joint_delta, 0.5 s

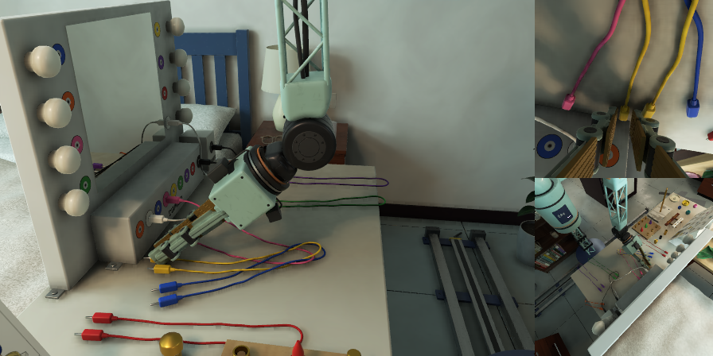R joints -17 71 113 11 -54 1, 900 218 30, 76 8 -64, -10 100 0, 21. Torso joints 327. Camera 585 869 479, 17 -90 -41, -98 -17 -2

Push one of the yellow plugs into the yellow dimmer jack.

R500499500500500500479
